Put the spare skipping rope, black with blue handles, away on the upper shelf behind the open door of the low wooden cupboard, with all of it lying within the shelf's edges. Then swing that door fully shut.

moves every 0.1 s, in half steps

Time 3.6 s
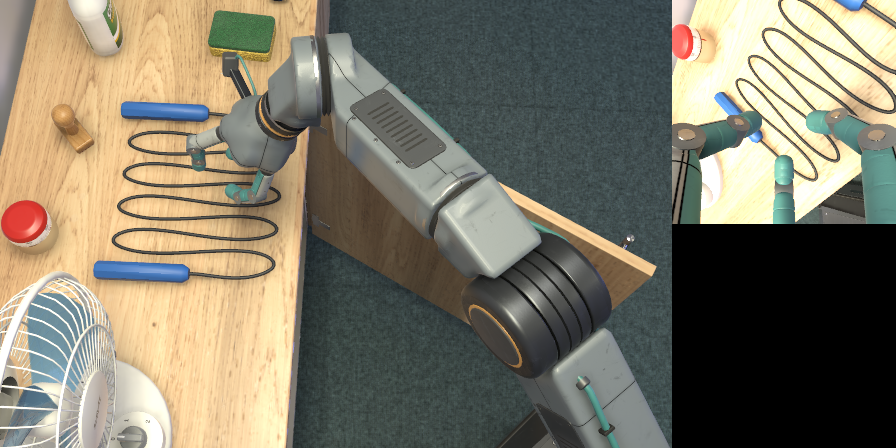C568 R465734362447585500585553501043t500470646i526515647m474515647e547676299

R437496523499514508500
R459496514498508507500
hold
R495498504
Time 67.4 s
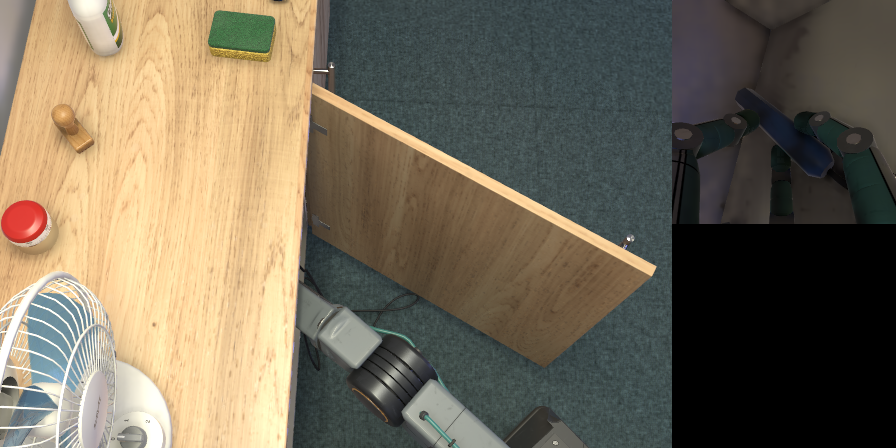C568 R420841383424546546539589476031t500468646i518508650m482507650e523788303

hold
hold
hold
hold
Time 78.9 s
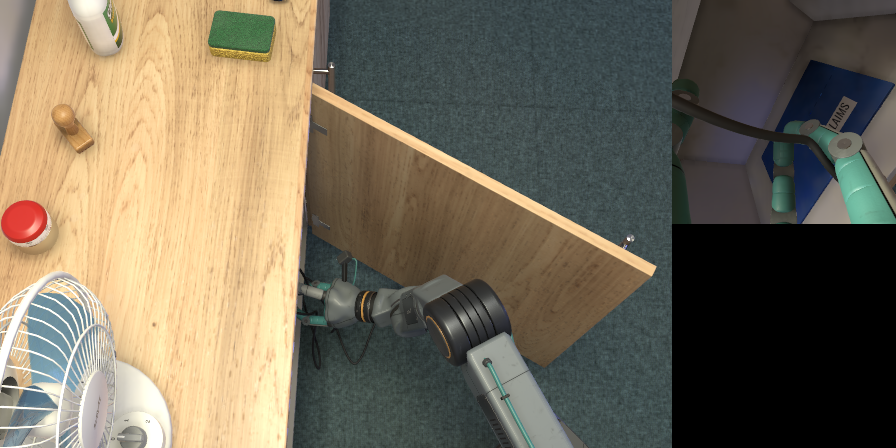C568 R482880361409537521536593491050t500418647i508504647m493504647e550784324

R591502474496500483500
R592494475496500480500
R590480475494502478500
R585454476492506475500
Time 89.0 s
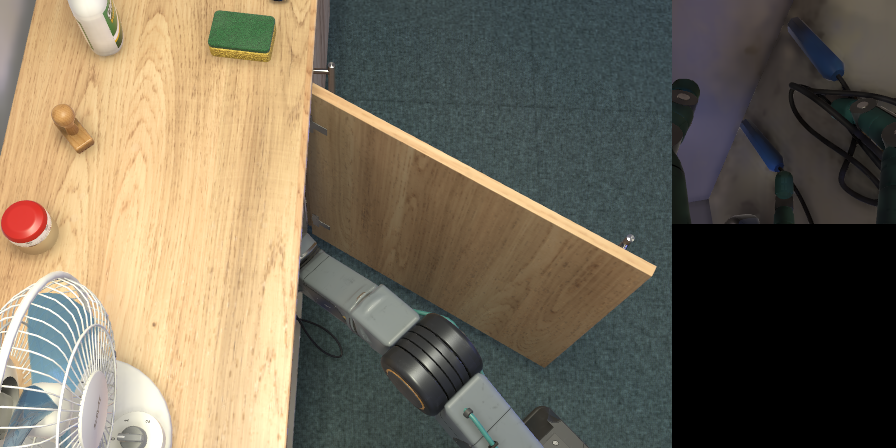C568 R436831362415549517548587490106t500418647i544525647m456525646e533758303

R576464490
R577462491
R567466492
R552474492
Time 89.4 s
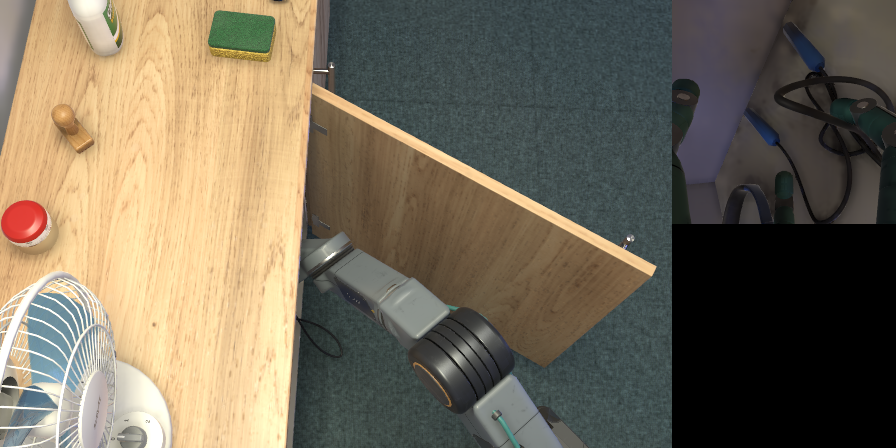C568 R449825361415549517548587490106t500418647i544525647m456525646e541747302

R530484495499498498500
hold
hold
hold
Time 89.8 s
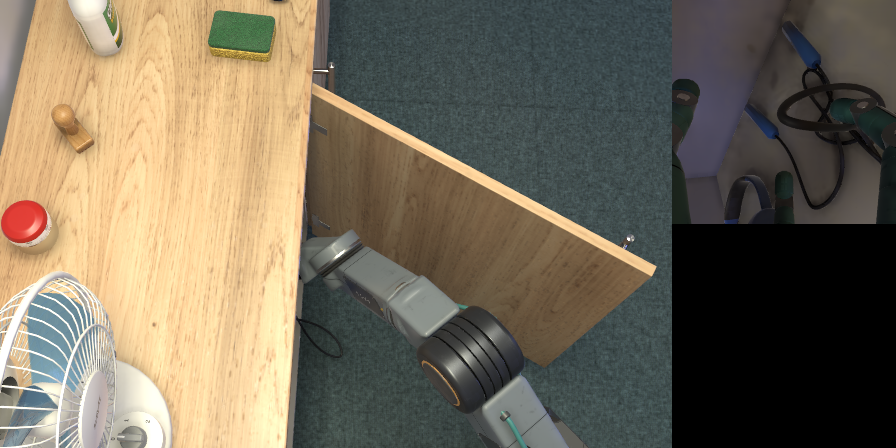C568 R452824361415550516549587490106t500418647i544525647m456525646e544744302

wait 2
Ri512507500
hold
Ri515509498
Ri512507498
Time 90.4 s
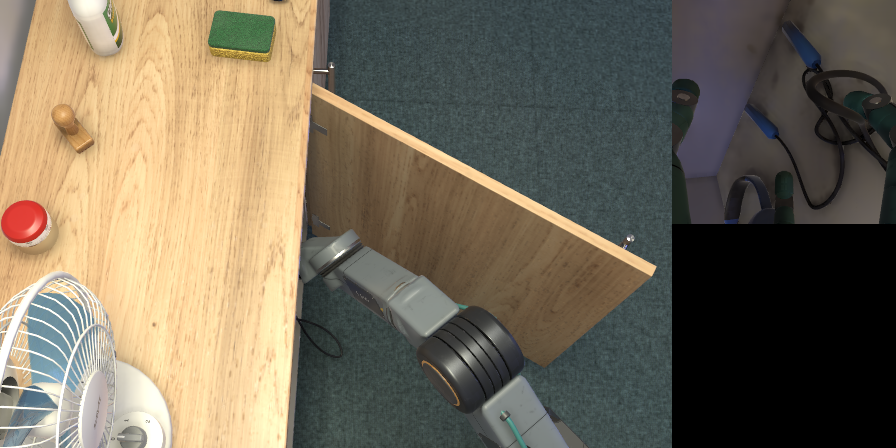C568 R452824361415550516549587490115t500418647i556532646m456525646e544744302

Ri509506498
Ri507504499
Ri505503500
Ri505503500
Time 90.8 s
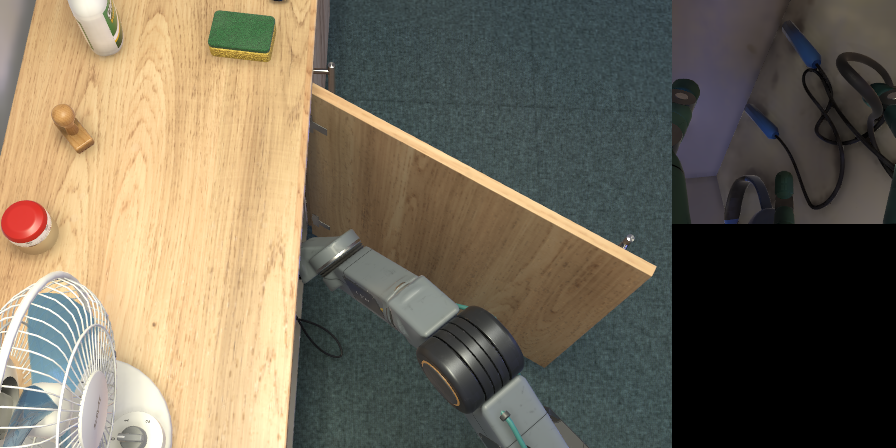C568 R452824361415550516549587490123t500418647i567539645m456525646e543744302

Ri505503499
Ri505503499
Ri505503499
Ri505503499
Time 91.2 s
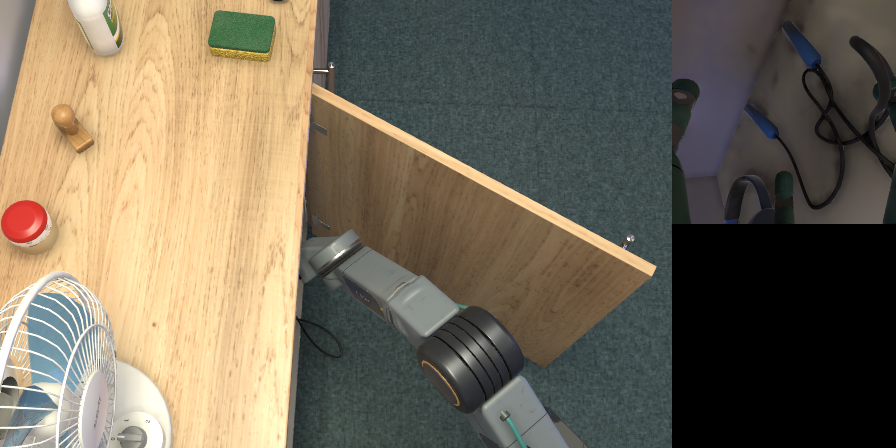C568 R452824361415550516549587490128t500418647i573542644m456525646e543744302

Ri505503499
Ri505503498
Ri505503498
hold
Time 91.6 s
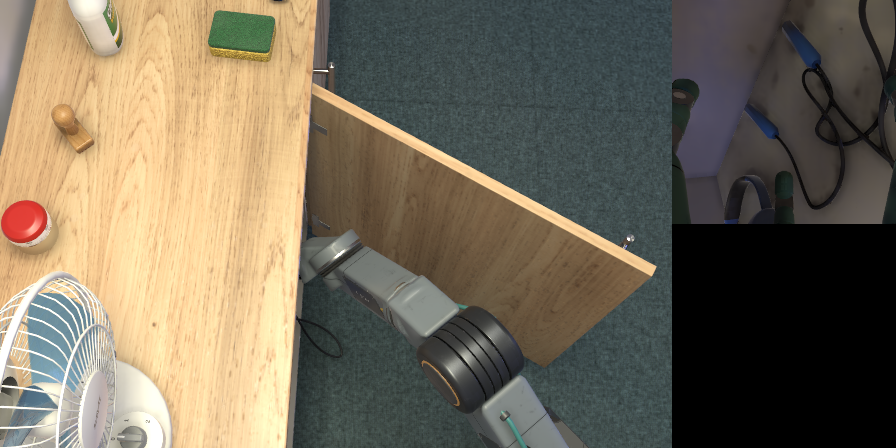C568 R452824361415550516549587490133t500418647i580546642m456525646e543744302

hold
hold
hold
hold
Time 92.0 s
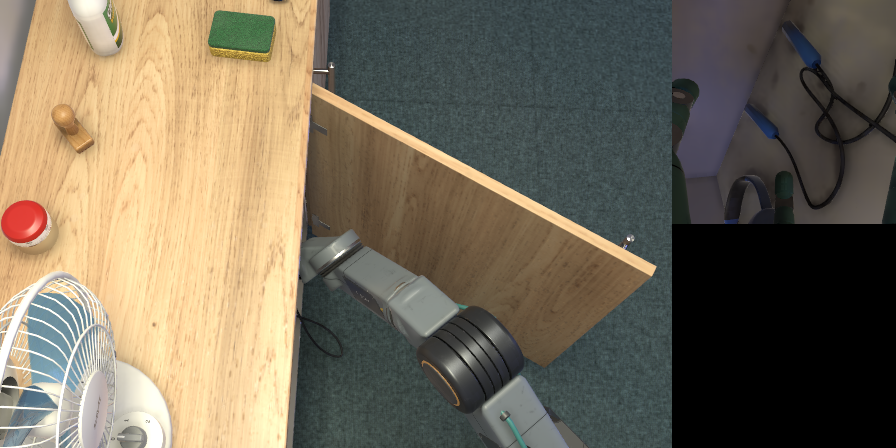C568 R452824361415550516549587490134t500418647i581547641m456525646e543744302

hold
hold
hold
hold
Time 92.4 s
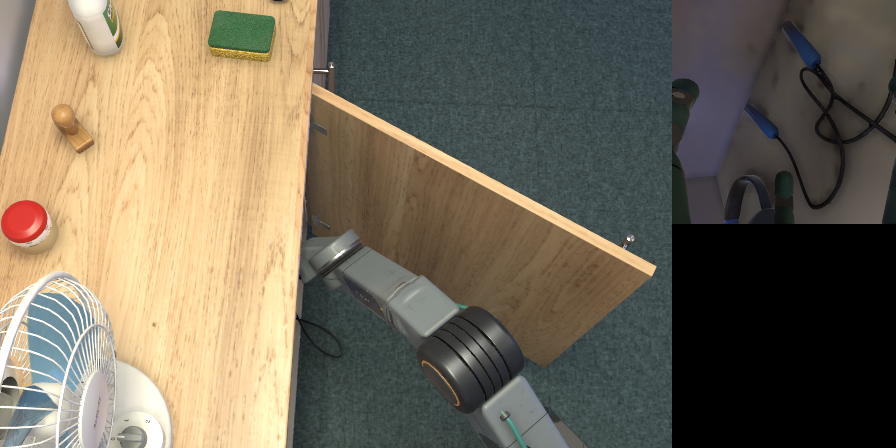C568 R452824361415550516549587490134t500418647i581547641m456525646e543744302

hold
hold
hold
hold
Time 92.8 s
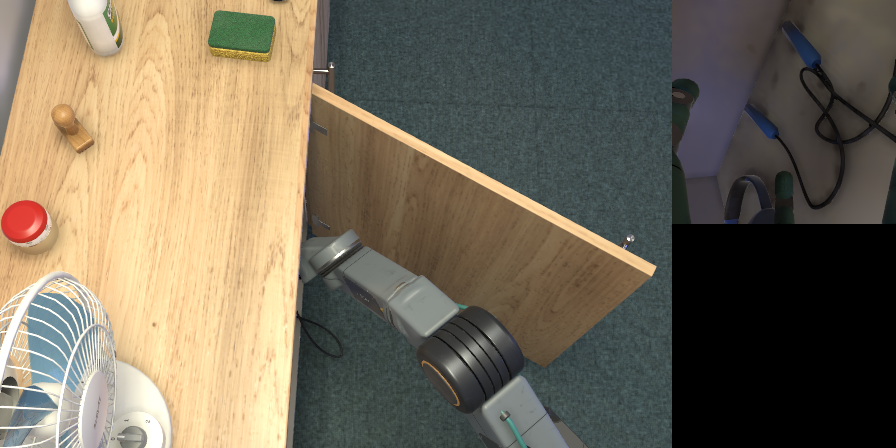C568 R452824361415550516549587490134t500418647i581547641m456525646e543744302

hold
hold
hold
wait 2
R513494499t500508500i483490506m483510500
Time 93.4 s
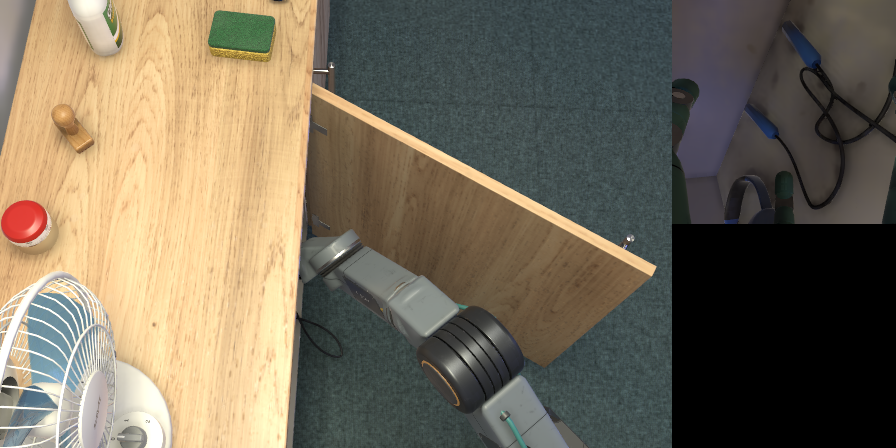C568 R452824360415550516549587490134t500418647i581546641m456526646e543744302

R527490498500502500500t500508501i486492507m487507501
R556482497t500512503i477487509m503498502
R580476494500502497500t500504499i494497500m494503499
R598472494500502497500i499499499
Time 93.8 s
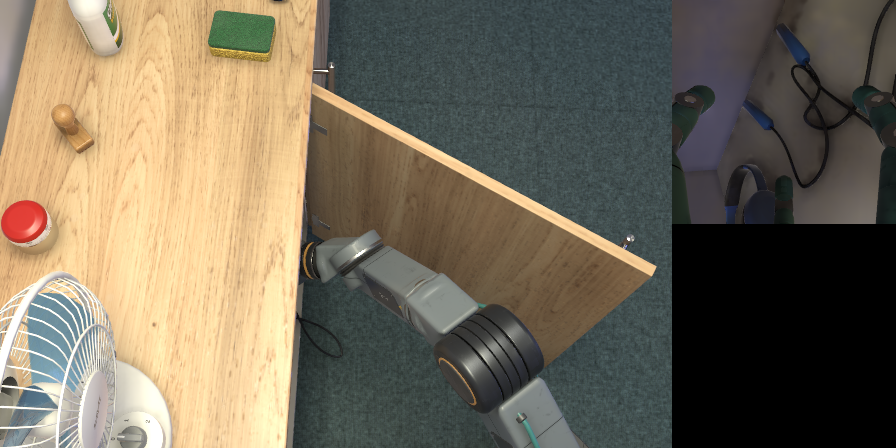C568 R462821360416551518550586490119t500429648i561535649m446531648e548739301

R606474490500502497500t500500498i503502497
R610482486t500501499i499499498
R613492484500504500500t500509501i489493502m510494502
R616502481t500501500i498499500m499501500
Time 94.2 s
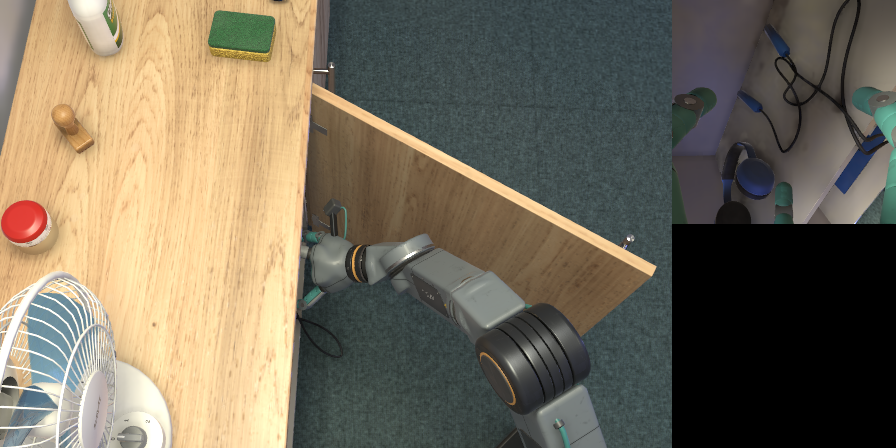C568 R481819358416551519550586489115t500434647i558533648m444532648e559730299

R616508481498504501500t500498500
R610518481500504503500
R602532483
R586556483500502503500
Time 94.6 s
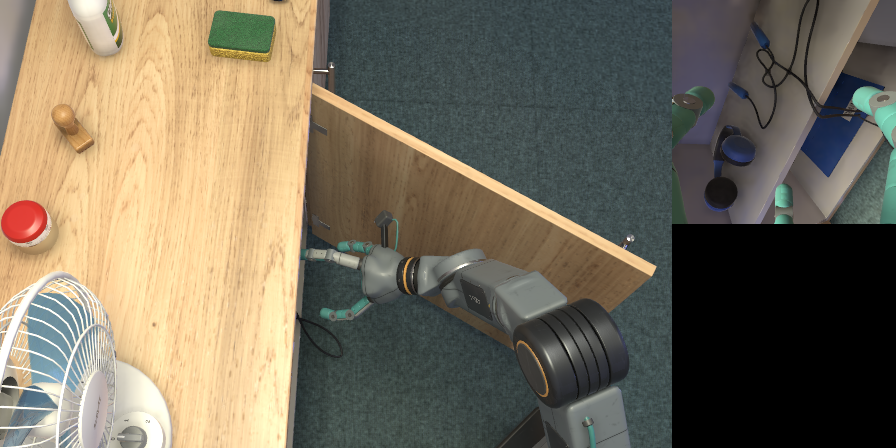C568 R500823355416550521548587488123t500430647i560535647m440535647e569727300

R572578488501502504500
R556598491502502506500
R543606494502502506500
R524612497501502507500
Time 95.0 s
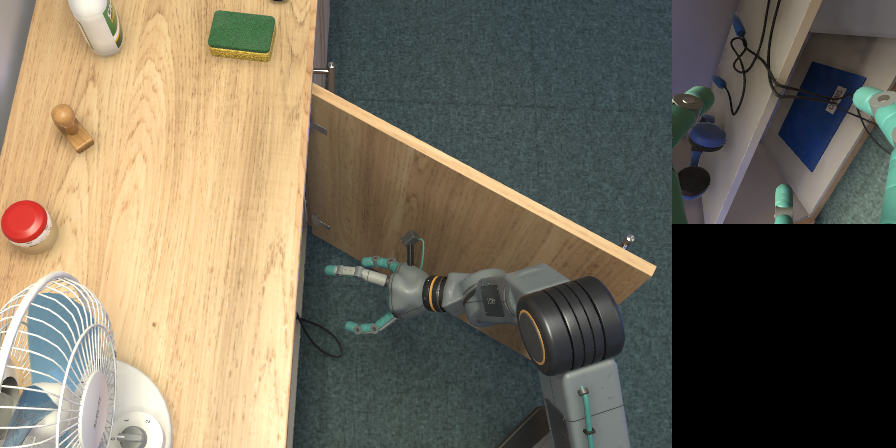C568 R509837354415547523545588488124t500430647i560535647m440535647e572736310

R510608502502502509500
R500586503
R498558501502500506500
R498530501
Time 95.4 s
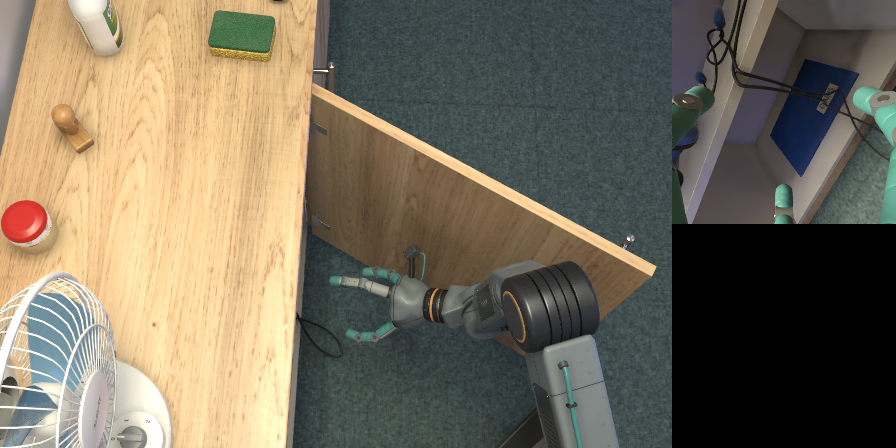C568 R510853354413543524541590489124t500430647i560535647m440535647e571750320

hold
hold
hold
hold
R493510498
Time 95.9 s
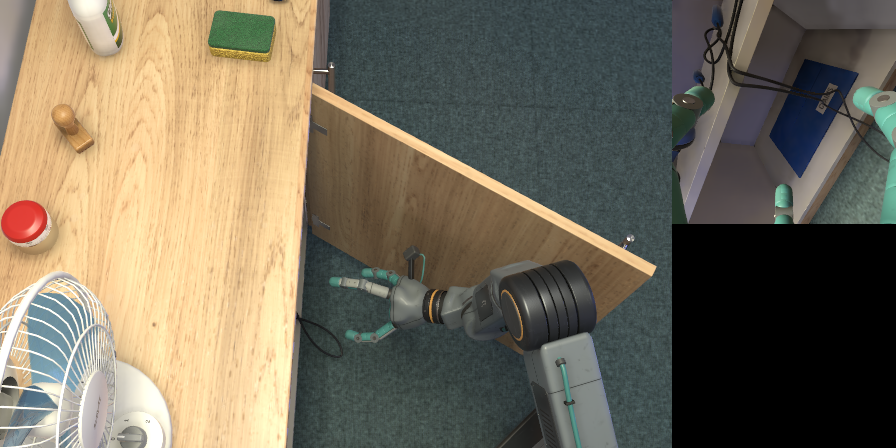C568 R510855354412542524541591489124t500430647i560535647m440535647e571752321

R485526498500500503500
R470554497501498507500
R458578494504498510500
R448596492503496513500
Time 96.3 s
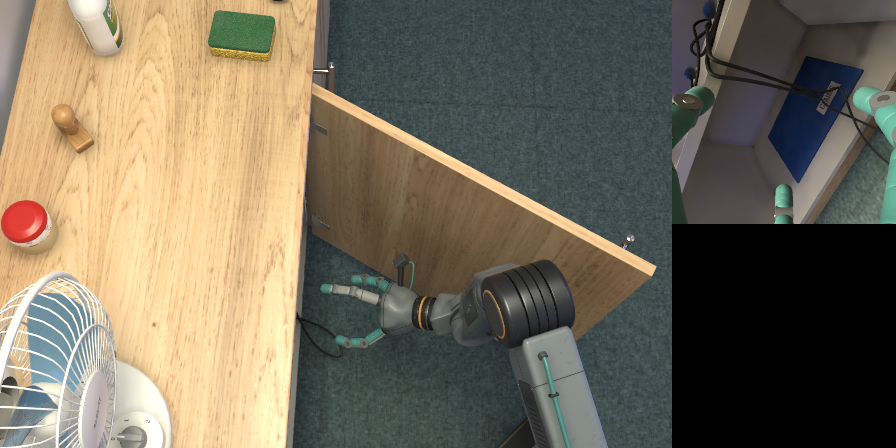C568 R504865354410538523537592490124t500430647i560535647m440535647e567762324

R444598493503496513500
R441588496504498510500
R436572500504498510500
R430544505
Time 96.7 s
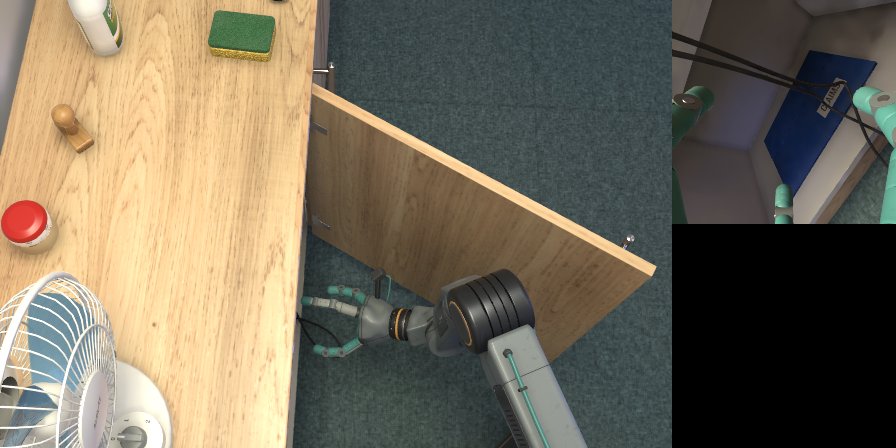C568 R493880353408532521531595493124t500430647i560535647m440535647e558781327

R425522512
R424504516
R424500519
R424496519
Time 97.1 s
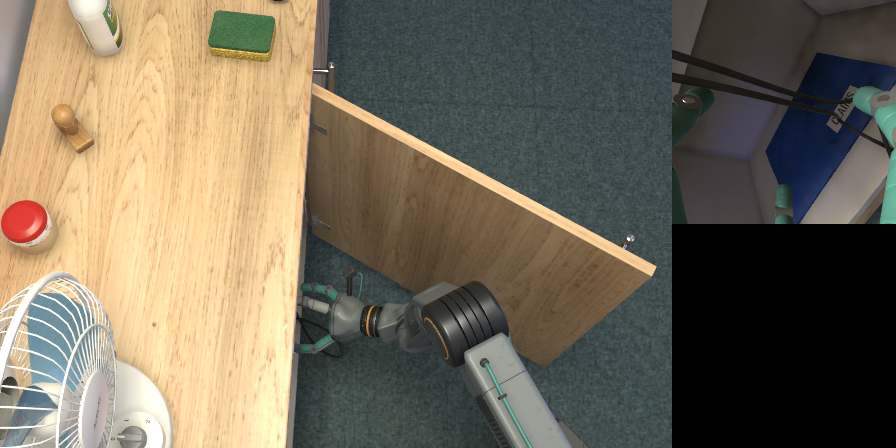C568 R480882356407531521530595493124t500430647i560535647m440535647e549787324

R422496517
R425498518
R427498516
R442498513
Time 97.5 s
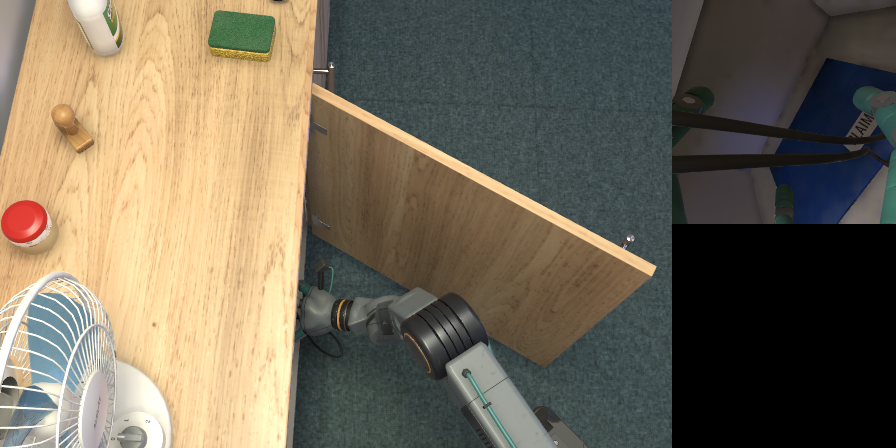C568 R467882359407531521530595493124t500430647i560535647m440535647e542790320

R461496510
hold
R493498501
hold
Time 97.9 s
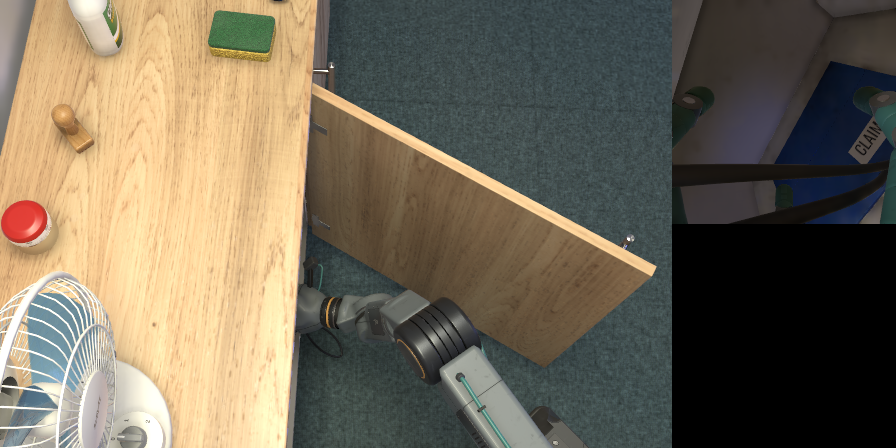C568 R463882360407531521530595493124t500430647i560535647m440535647e540791318

R500498500
hold
Ri493496500m508495500
Ri483490502m517490502
Ri483490502
Ri490494503m509495503
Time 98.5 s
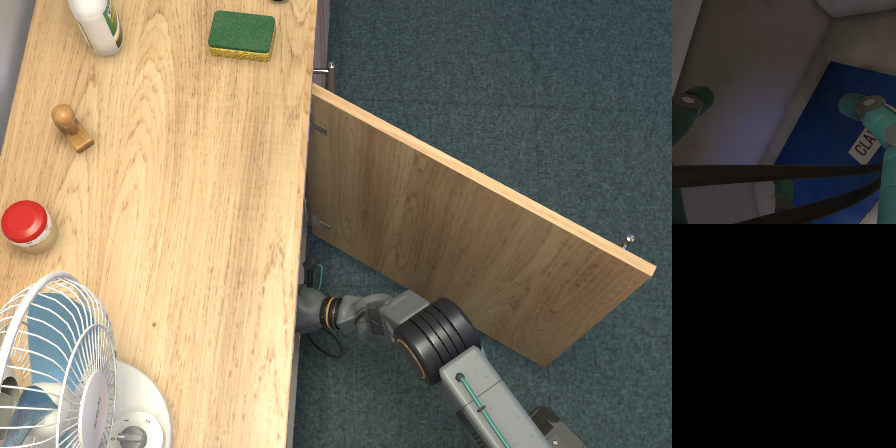C568 R463882360407531522530595493104t500430647i548527648m452527648e540791318

Ri491495503m508495503
Ri491495502m508495502
Ri489494501m510494501
Ri488493501m511494501
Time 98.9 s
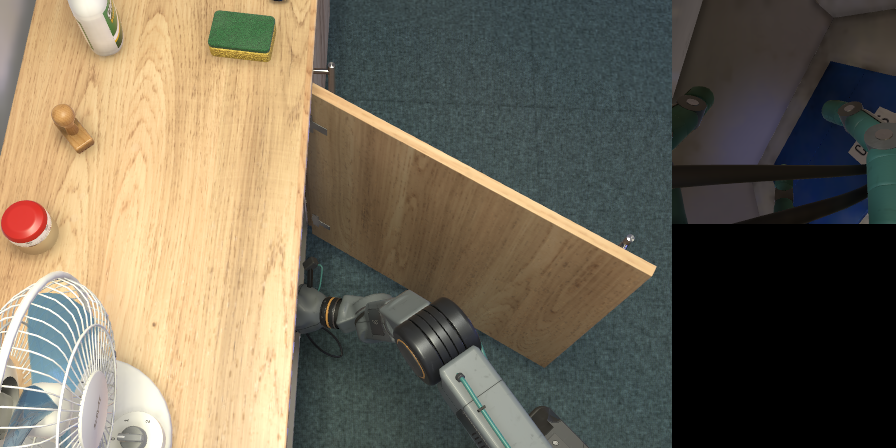C568 R463882360407531522530595493089t500430647i537522651m462522651e540791318

Ri488493500m511494500
Ri488493499m511494500
Ri487493498m512493499
Ri488493498m512493499
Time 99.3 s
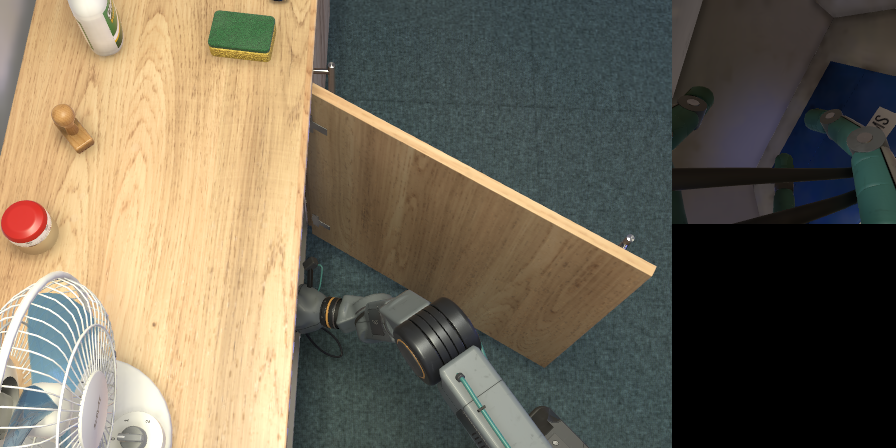C568 R463882360407531522530595493068t500429647i523513651m475515651e540791318

Ri488493498m512493498
Ri488493497m512493497
Rm511493496
hold
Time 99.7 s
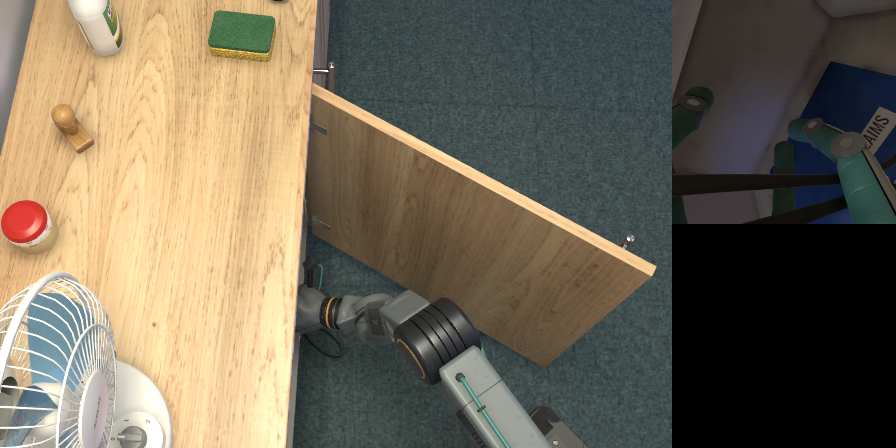C568 R463882360407531522530595493049t500429647i511506648m487508649e540791318

hold
Ri499499499
R504498499m501500500
R511500498
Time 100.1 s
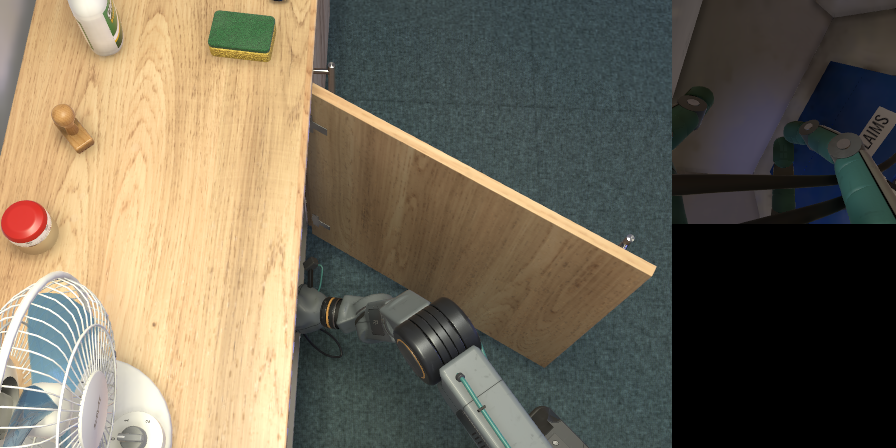C568 R463882360407531522530595493042t500429647i507504647m492504647e540791318

R529504496499500496500
R553508494499500493500
R574512491498500491500
R586516489496500490500
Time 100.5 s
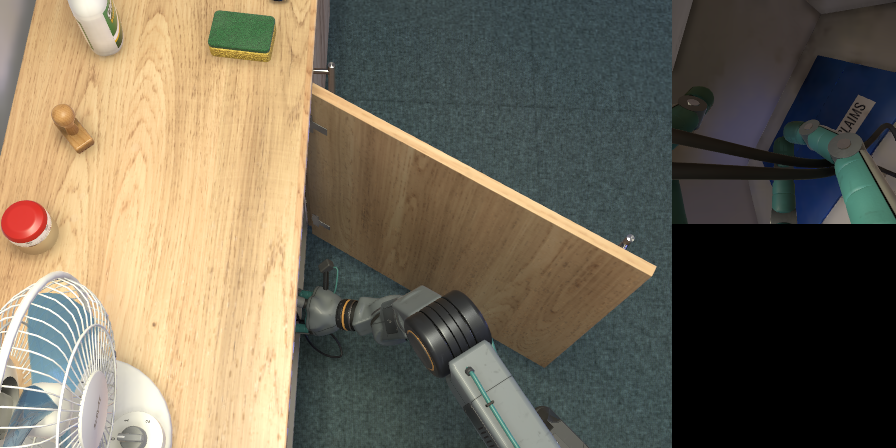C568 R473884358409535521534594492042t500429647i507504647m492504647e543789321

R593518488498500489500
R594518489498500489500
R596518488497500487500
R596516488495500488500
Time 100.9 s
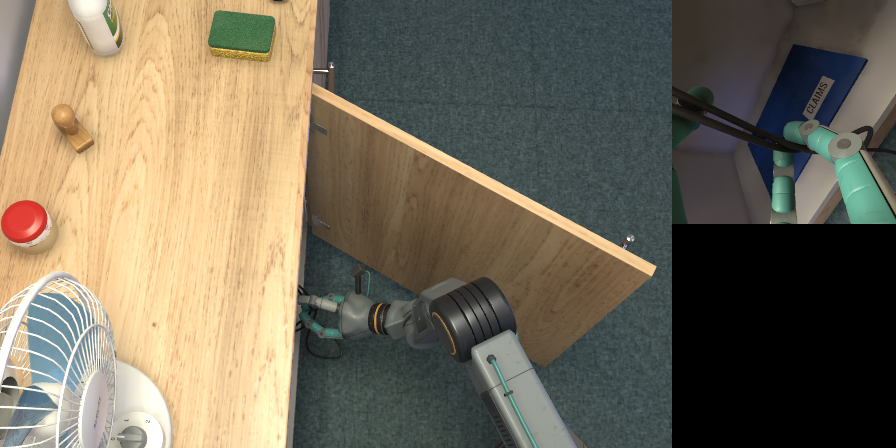C568 R490888357412542521541591490042t500429647i507504647m492504647e552786325

R596512485497500487500
R596500480497500487500
R595484473497502484500
R597466466494506481500
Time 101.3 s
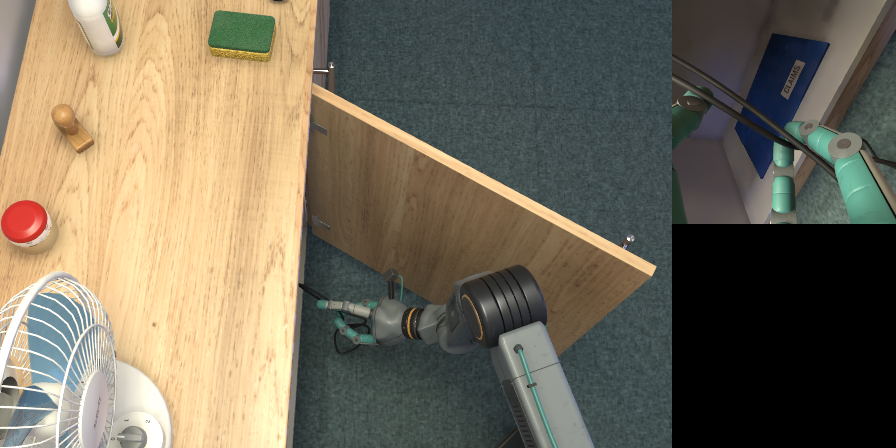C568 R507888353416550521548587488042t500429647i507504647m492504647e562780328

R595452460493508480500
R594442458493508480500
R586432459494506481500
R572418464496506483500
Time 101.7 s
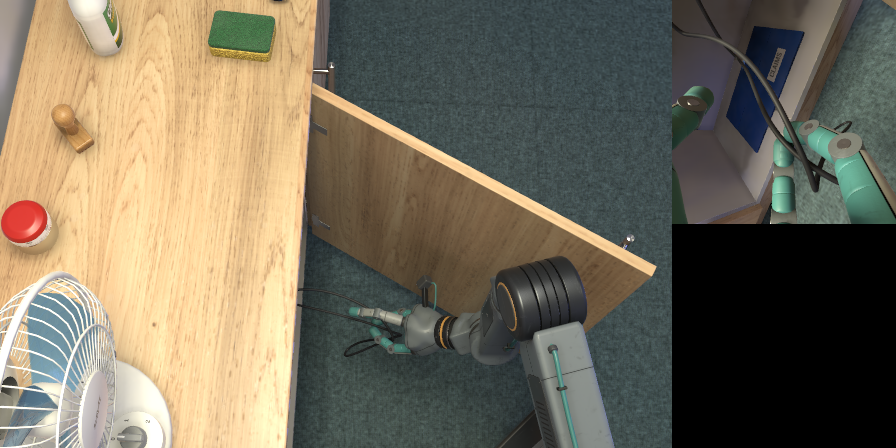C568 R523878346423560523557580483042t500429647i508504647m492504647e572764327

R555404468495504486500
R539392474495504488500
R528386478495504488500
R523382480496504490500
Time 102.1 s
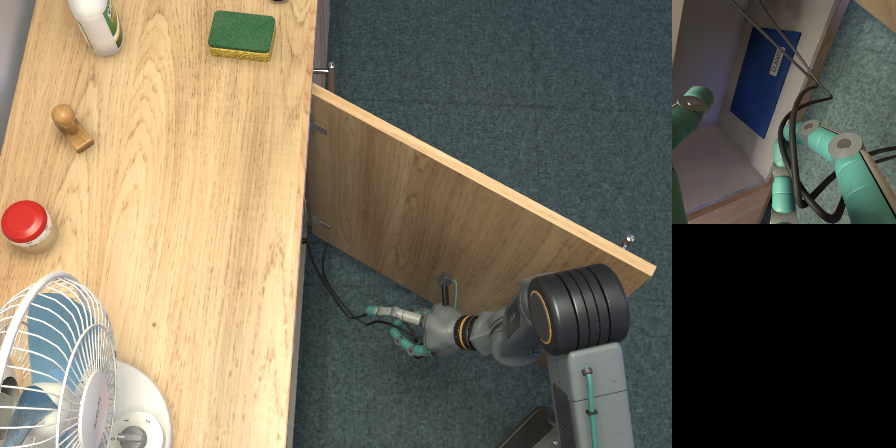C568 R531859342429566524563575479042t500429647i508504647m492504647e577743317

R514382488498502491500
R496384501
R473388515499498498500
R454390529500498503500
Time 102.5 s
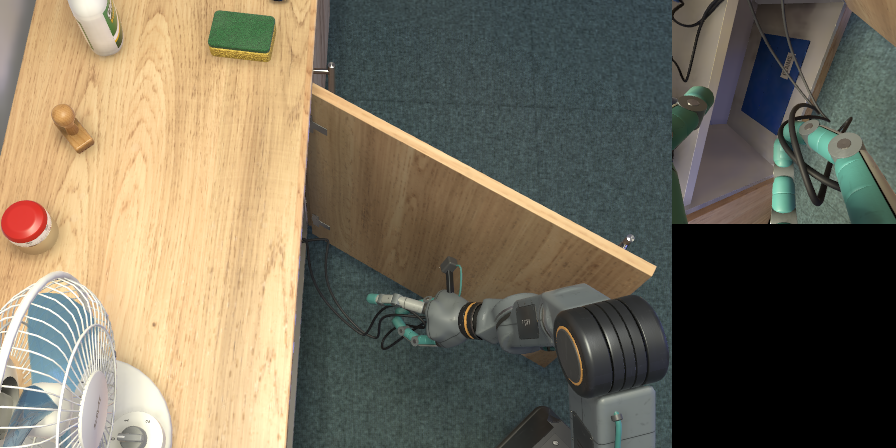C568 R529840342431568524565573478042t500429647i508504647m492504647e580725301

R442390537501496504500
R438390541501496507500
R432394541501496507500
R424406540502496509500
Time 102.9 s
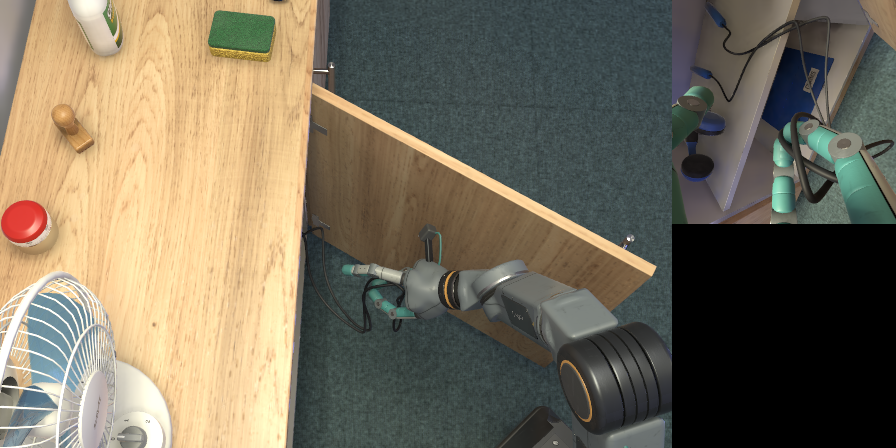C568 R518821349428566522563575480042t500429647i508504647m492504647e578717291

R411422535504496510500
R397440531505494514500
R386456528503494516500
R379466526504492517500
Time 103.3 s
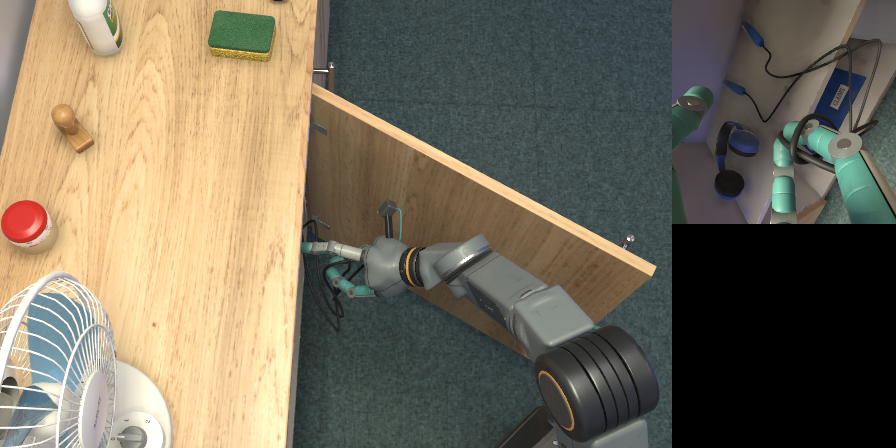C568 R499811355423560521558580484042t500429647i508504647m492504647e572718289

R378476524504494517500
R378492521505494514500
R378510519503496513500
R378530516505498512500
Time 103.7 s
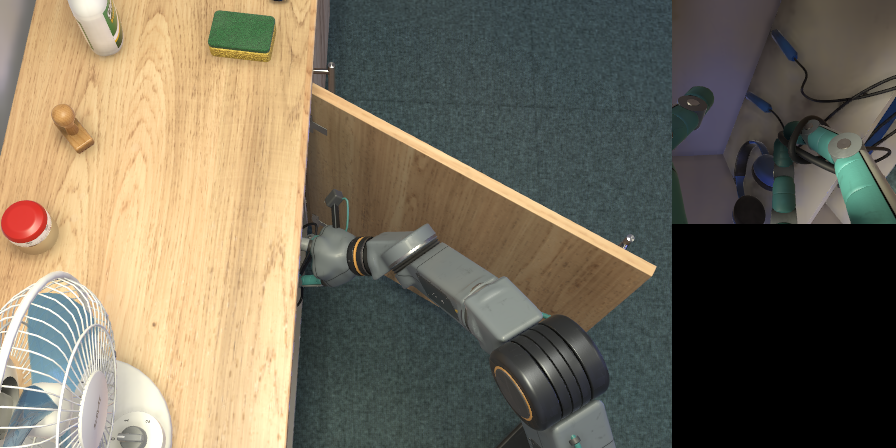C568 R477810358417553519551585488042t500429647i508504647m492504647e562725294

R379544513504500510500
R380552512504500510500
R380552512502500511500
R380552512504500510500
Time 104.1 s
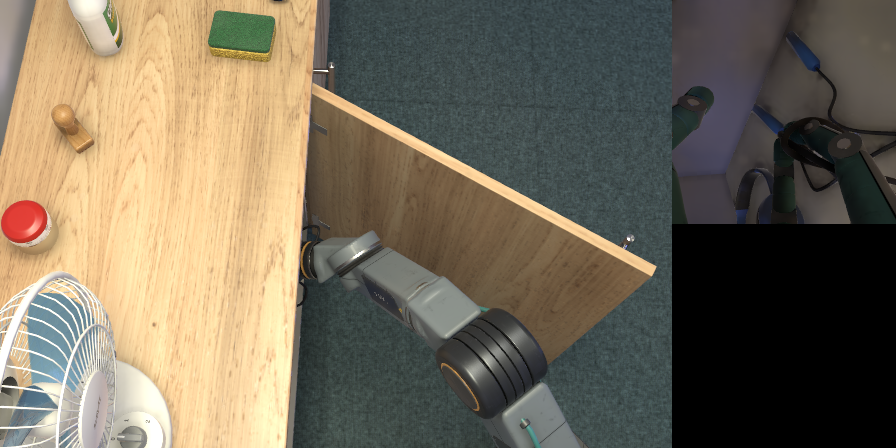C568 R458817360414548519547588489042t500429647i508504647m492504647e548737299

R380552512504502510500
R380552512504502510500
R381552513502502511500
R386548512504502510500
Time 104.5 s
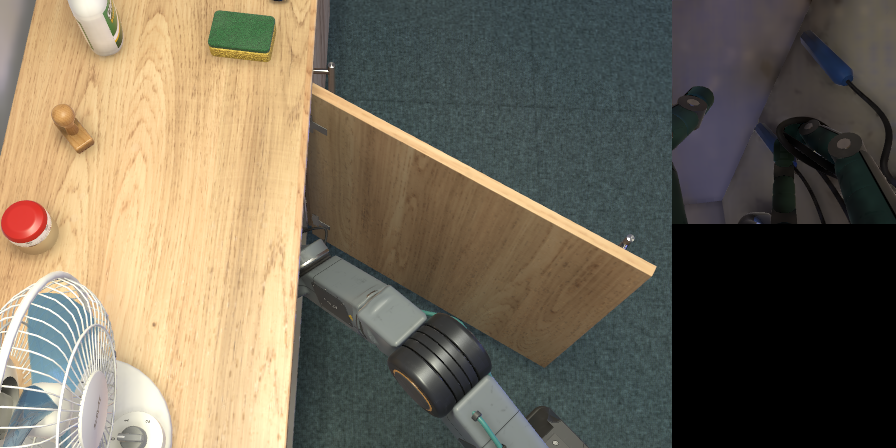C568 R434827362412542520541591490042t500429647i507504647m493504647e535754302

R393544511502502509500
R399538509504500507500
R406536511
R410534509501500504500
